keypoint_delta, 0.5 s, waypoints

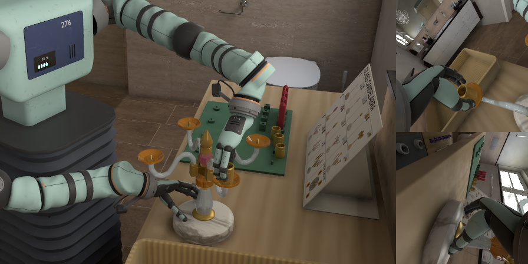R 0 782 1037, 74 59 -32, 45 -8 89, 79, tips 2 -5 103, 13 88 104, 3 85 105. L 72 573 897, -1 100 2, 37 -2 93, 41, tips 13 -13 104, 20 -66 105, 5 -66 105. Base. Camera 818, 1 48 88, 100 -2 0

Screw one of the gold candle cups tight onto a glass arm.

R501506498500501505496502497t510499501i505497501m500500500 L501501499489499508512500493t500501500i500498500m500499500 B500500500
